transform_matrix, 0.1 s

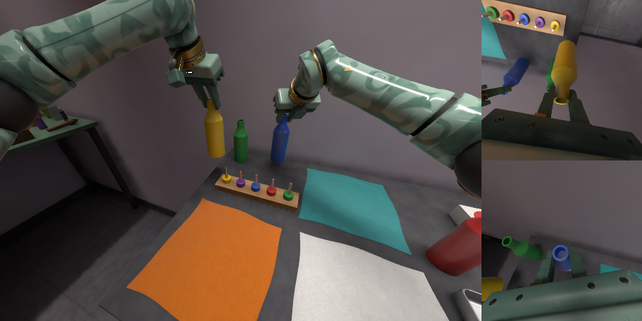R 755 -21 1053, 64 21 -74, 30 -95 0, 26. L 658 188 1115, 46 -11 -88, 23 97 0, 26. Base. Camera 225 18 1236, 81 16 -57, 20 -98 0
right matrix: 0.706 0.302 0.641 0.755 0.222 -0.953 0.205 -0.021 0.673 -0.003 -0.740 1.053; gripper: 0.026
left matrix: -0.859 0.225 0.460 0.658 0.199 0.974 -0.107 0.188 -0.472 -0.001 -0.882 1.115; gripper: 0.026
base: 0.000 0.000 0.000

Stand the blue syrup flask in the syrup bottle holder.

right matrix: 0.712 0.277 0.645 0.738 0.203 -0.961 0.189 -0.040 0.672 -0.003 -0.740 1.078; gripper: 0.016
left matrix: -0.859 0.225 0.460 0.658 0.199 0.974 -0.107 0.188 -0.473 0.000 -0.881 1.116; gripper: 0.000
